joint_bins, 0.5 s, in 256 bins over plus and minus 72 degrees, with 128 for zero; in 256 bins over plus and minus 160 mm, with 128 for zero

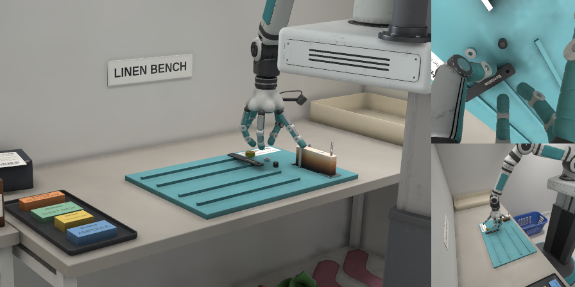R joints 33 65 89 0 27 -110, 522 -300 85, -1 0 -100, 21 98 0, 38, tips 0 -27 147, 111 -36 131, 16 22 147, -16 22 146, -112 -37 130. Torso joints 860. Camera -512 1264 596, 59 -77 -27, -79 -61 3

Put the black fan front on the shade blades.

122 143 104 128 137 134 60 128 128 128 129 127 127 128 128 128 128 128 128 128 128 128 128
